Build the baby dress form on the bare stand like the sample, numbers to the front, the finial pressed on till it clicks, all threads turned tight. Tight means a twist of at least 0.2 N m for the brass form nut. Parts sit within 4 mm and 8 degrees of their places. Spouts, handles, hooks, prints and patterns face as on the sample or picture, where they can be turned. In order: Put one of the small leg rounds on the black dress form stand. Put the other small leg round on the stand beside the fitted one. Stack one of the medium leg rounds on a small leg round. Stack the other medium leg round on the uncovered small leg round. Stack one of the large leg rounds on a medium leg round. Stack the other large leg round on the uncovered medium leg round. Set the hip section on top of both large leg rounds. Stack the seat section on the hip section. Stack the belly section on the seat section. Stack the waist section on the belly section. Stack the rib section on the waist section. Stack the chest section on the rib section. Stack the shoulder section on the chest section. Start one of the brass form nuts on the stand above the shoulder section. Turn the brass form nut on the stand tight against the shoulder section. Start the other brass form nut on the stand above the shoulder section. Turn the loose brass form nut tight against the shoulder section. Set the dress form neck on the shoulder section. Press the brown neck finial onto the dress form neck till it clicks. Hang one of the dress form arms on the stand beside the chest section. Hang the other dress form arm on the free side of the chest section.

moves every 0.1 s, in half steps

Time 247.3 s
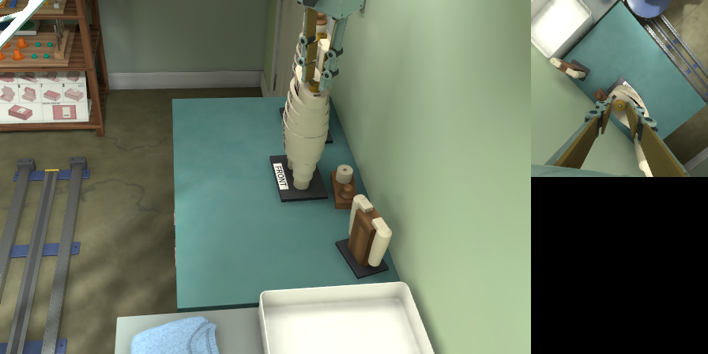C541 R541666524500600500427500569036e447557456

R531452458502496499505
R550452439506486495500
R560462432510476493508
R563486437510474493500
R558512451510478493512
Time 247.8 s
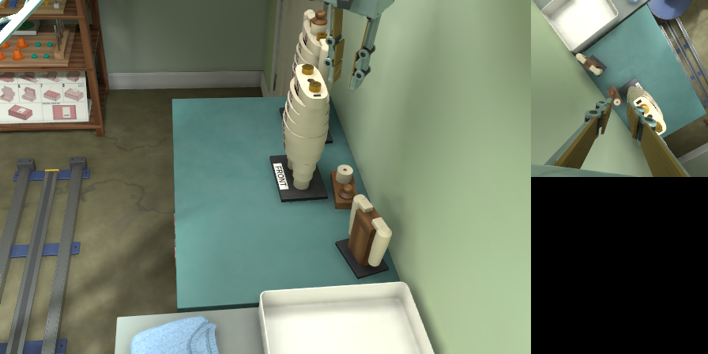C541 R554658509504600507417499556040e450553445

R552546473510478493500
R547572486510474493506
R540594504513470491500
R532606514516470491500
R520612525517468493500
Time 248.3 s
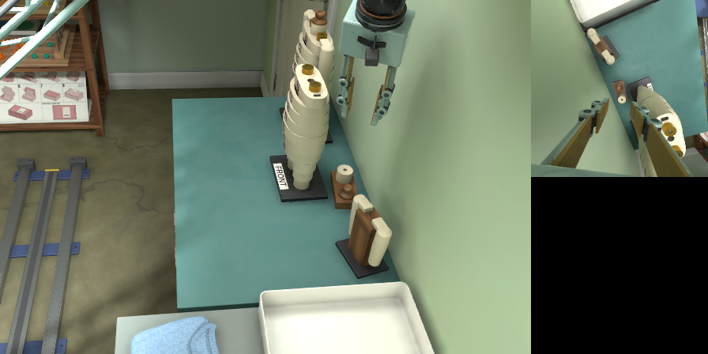C541 R565679508506598519406499533052e459559440

R515614531517468493500
R510612535518468494500
R509608536518470494500
R507604537516472495500
R501594536515476497500
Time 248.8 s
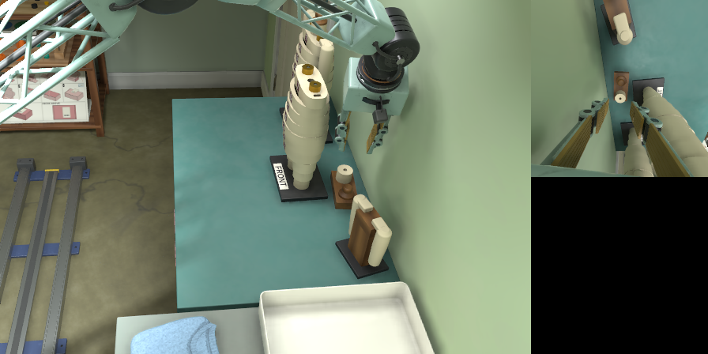C541 R568707517502594533400500505052e470575442

R499578533512484499500
R498568528507492500500
R499550523
R499536516
R499522508502500499500
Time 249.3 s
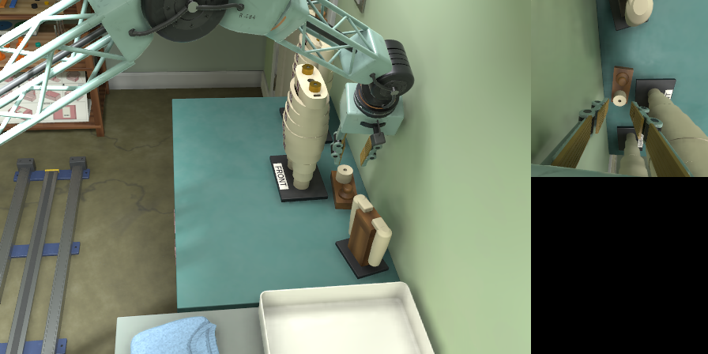C541 R568721523499593537400499500052e475586445

R499514506
R500508503
hold
hold
hold
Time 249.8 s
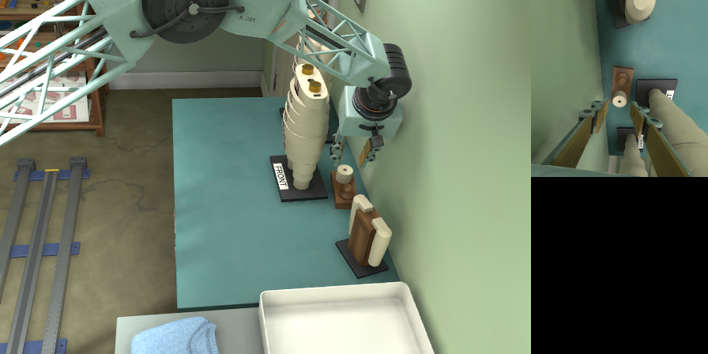C541 R568723523500593537400500500052e475587446

R500516507
R499532513
R500548520
R500548520
R500544517
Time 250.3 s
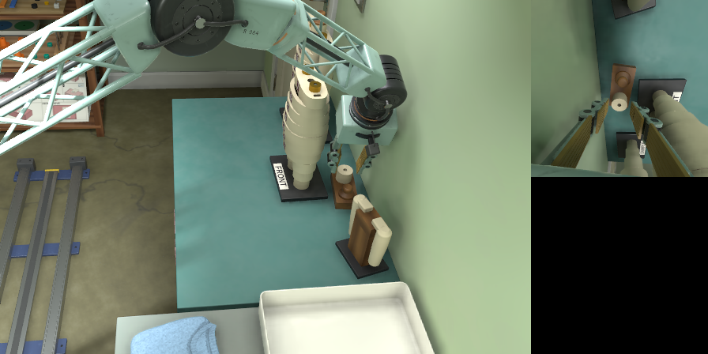C541 R567732527499593537400499499052e477594449

R501536514
R500522510
R500516507
hold
hold
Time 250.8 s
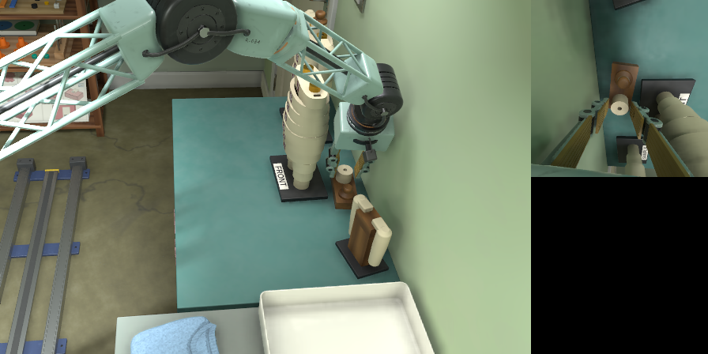C541 R568737529500593537400500500052e478598451

R500500500
R500500500500500500473
hold
hold
hold
hold
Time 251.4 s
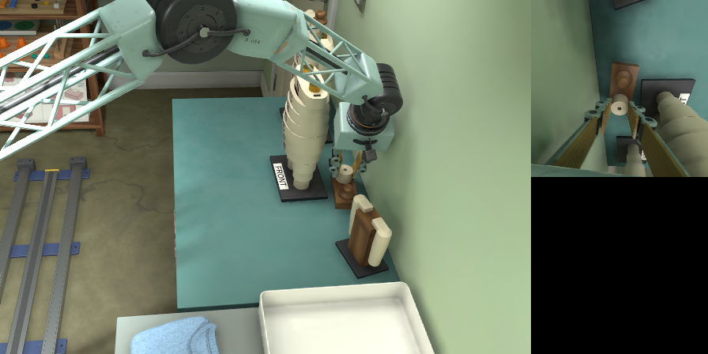C541 R568737529500593537400500500036e478598451

hold
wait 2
R500480500
R500460497
R500452483
R498460467
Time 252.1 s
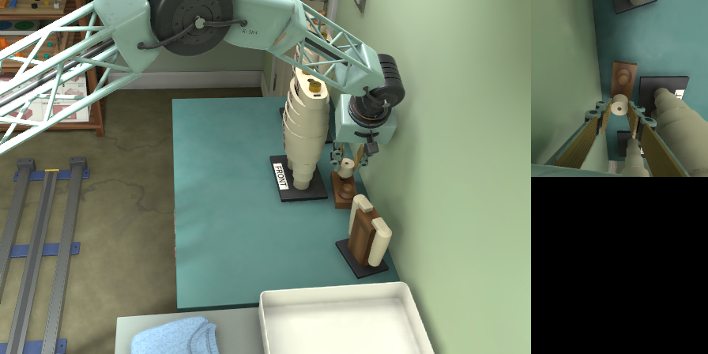C541 R568730528500593537400500500036e476593449

R499450447
R495424432
R492410431
R487404441
R484400455497494502500
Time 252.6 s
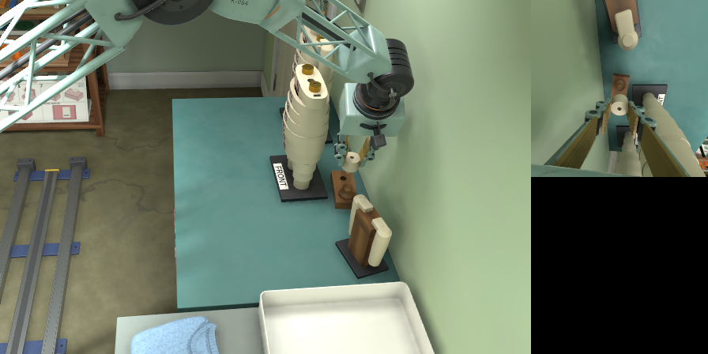C541 R566712512501592539400501500036e472575438

R480394465497488502500
R476394478497478502500
R475392489498470504500
R473392500498466504500
R471392508500464503500
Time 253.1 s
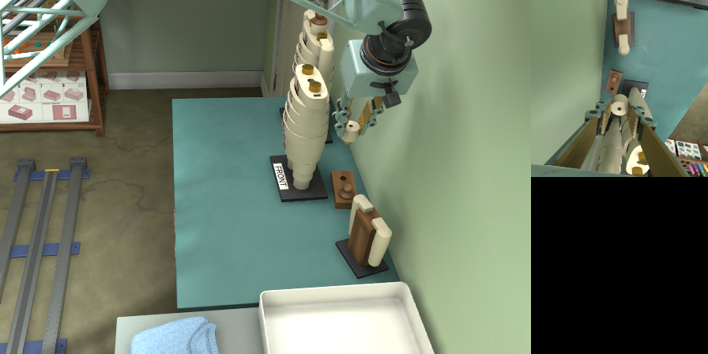C541 R560684507494593537402501481036e464561433

R467394519500464503500
R465396527500464503500
R464402539500464503500
R461404548501464504500
R458414558501464504500
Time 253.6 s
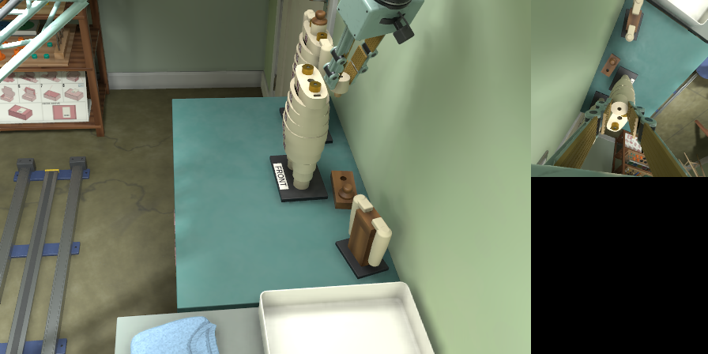C541 R551657515483593533413501452036e460558437

R457426563501466504500
R458452565500470503500
R463478559501476502500
R474508549502482503500
R483528534502488503500
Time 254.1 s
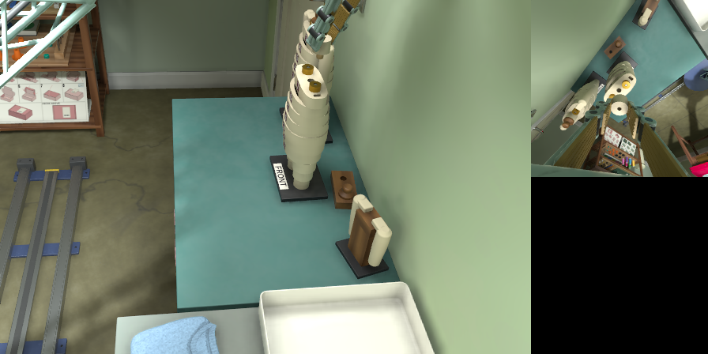C541 R541646529476593527427500432036e460565448

R489546523502492503500
R492548513501496502500
R497544507502498499500
R498536504
R498522501
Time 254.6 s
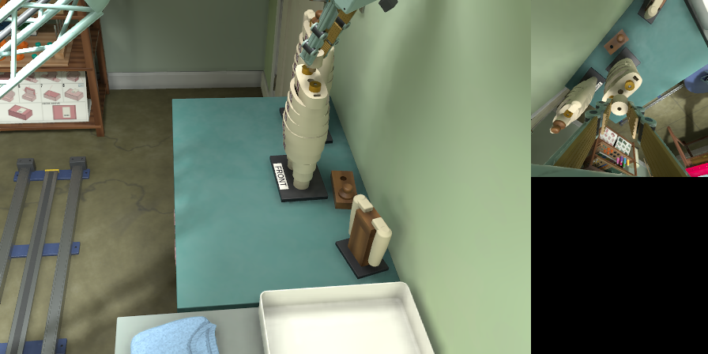C541 R539657533473593527430500429036e461569450

R500512500
R500506500
hold
R500500500
hold
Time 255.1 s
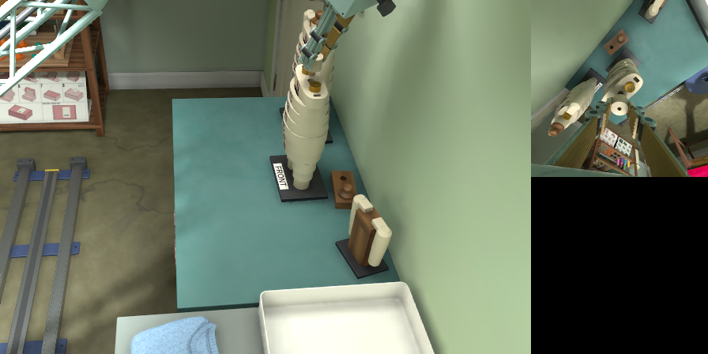C541 R539659533474593527430500429036e461569450

hold
hold
R500508500
R500518500
R501520502
R500514500
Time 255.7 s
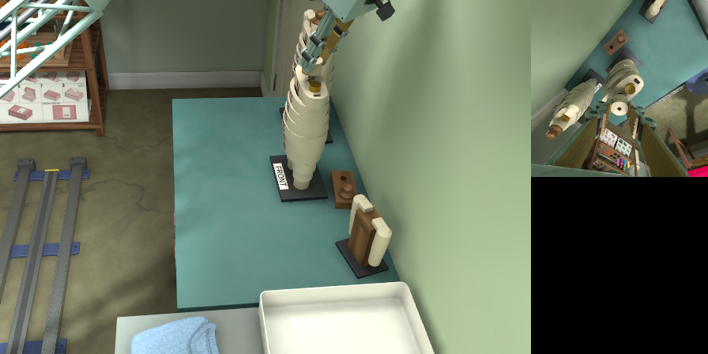C541 R539662533473593527430500429036e461569451

R500508500
R500508500
R500508500
R500508500
hold
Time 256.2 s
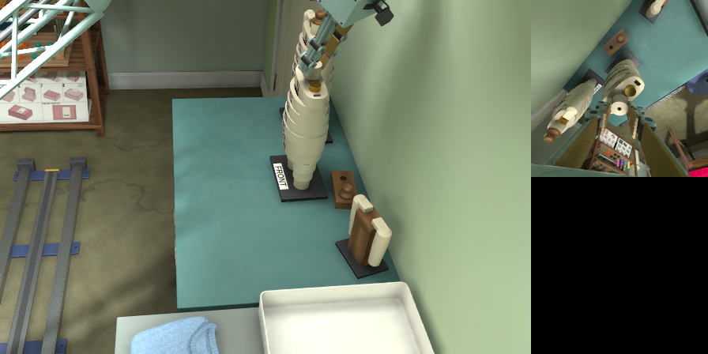C541 R539664533473593527430500429036e461570451

hold
hold
R500510500
R500520500
R500520500
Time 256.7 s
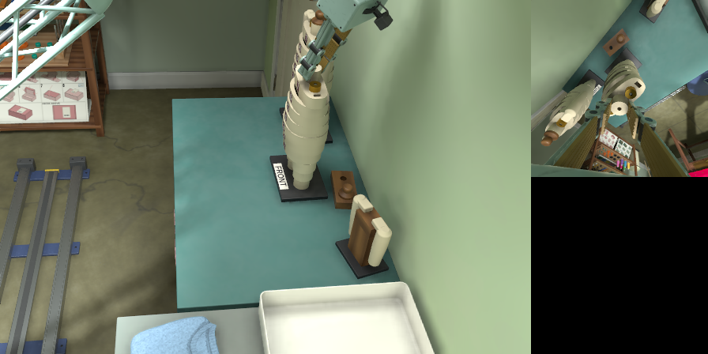C541 R539667533473593527430500429036e462570451

R500510500500500500516
hold
hold
hold
hold
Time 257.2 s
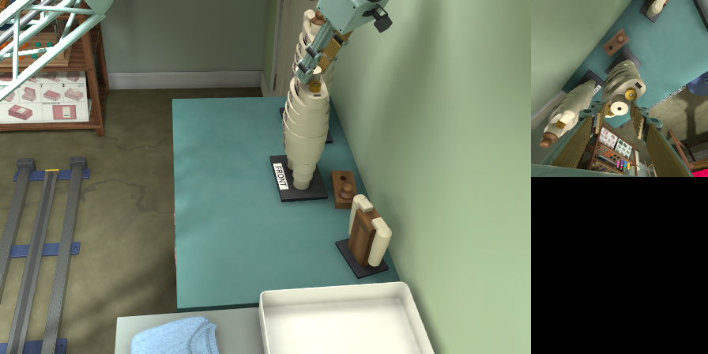C541 R539668533473593527430500429052e462570451

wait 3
R500488500
R503474493
R509462469499496498500
R517460441498492497496
R523462422494480495500
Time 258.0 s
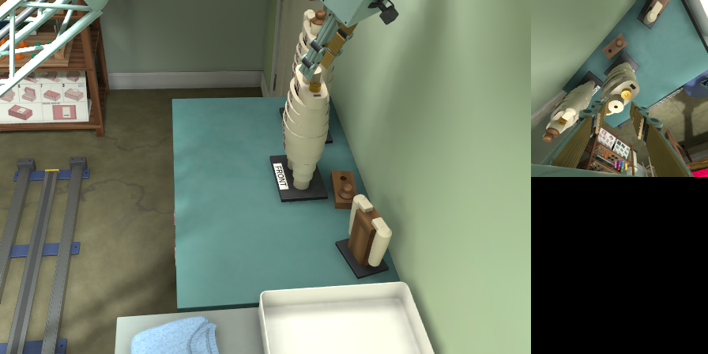C541 R541661527474593525432501427052e461567448

R524468416491470491493
R525480418489464488500
R526492417488464487496
R532516428488464487500
R535540440491466487497
